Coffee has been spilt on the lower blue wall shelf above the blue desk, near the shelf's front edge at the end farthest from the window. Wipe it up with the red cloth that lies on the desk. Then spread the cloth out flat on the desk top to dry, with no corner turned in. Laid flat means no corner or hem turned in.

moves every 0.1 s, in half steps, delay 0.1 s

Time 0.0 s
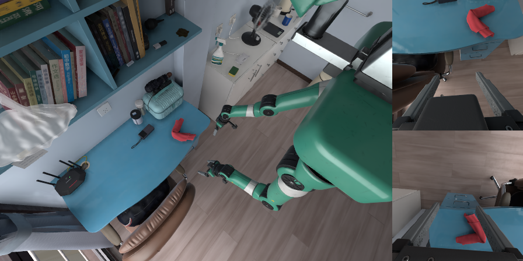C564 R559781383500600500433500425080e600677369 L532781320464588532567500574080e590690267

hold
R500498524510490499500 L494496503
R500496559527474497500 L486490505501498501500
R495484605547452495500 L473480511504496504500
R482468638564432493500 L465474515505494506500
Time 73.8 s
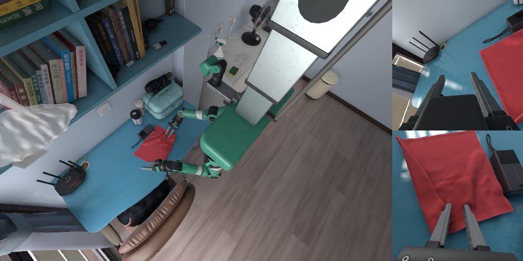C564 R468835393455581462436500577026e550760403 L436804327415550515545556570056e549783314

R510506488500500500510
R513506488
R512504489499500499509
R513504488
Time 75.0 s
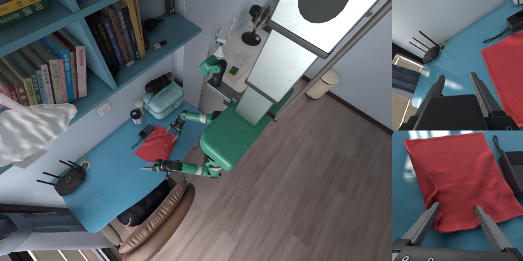C564 R472835388454581462436500577079e557768399 L436804327415550515545556570056e548783314

hold
hold
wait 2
R503498489
R502492476
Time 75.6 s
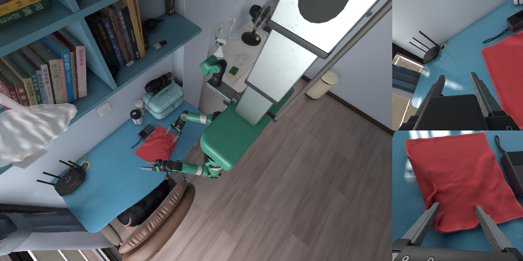C564 R473835388455581462436500577079e558768399 L436804327415550515545556570056e549783314

R503492462
R499494455
R502496452
R503496451
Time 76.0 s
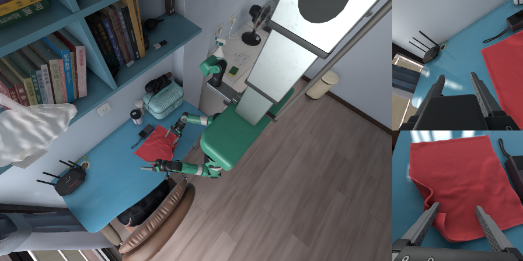C564 R473834382455581462436500577080e559769396 L436804327415550515545556570056e549783314

R509494451
R515492451
R523490451
R530484456
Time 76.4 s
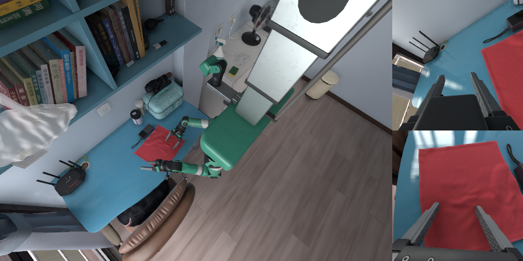C564 R475833374455581462436500577080e562772392 L436804327415550515545556570056e548783314

R539464466
R547444481499498501493
R558430509
R565426538500500503487
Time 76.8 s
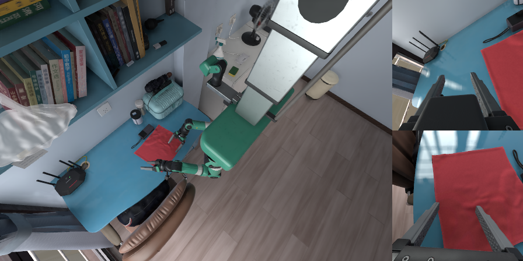C564 R482826367455581462436500577073e571777390 L436804327415550515545556570056e548783314

R571434565
R575444583501498504489
R576452591501498504500
R573456590503498506494
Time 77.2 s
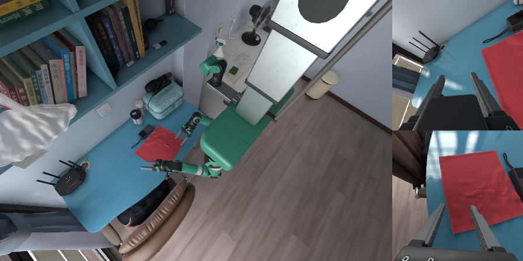C564 R493815376453580463436498577050e579780392 L436804327415550515545556570056e548783314

R562462579
R549470561
R530484538501498501500
hold
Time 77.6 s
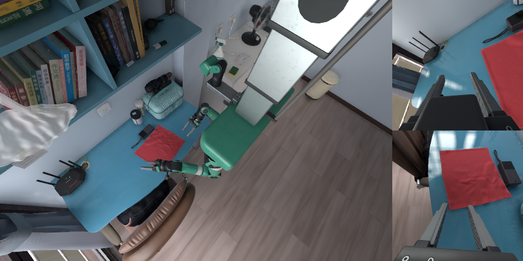C564 R504808390451579463436496576044e586782395 L436804327415550515545556570056e548783314

hold
hold
hold
hold
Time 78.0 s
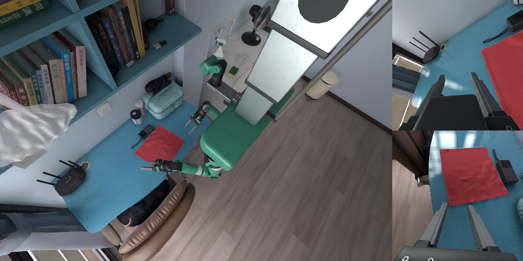C564 R506808392451579463435495576044e587782395 L436804327415550515545556570056e548783314

hold
hold
hold
hold
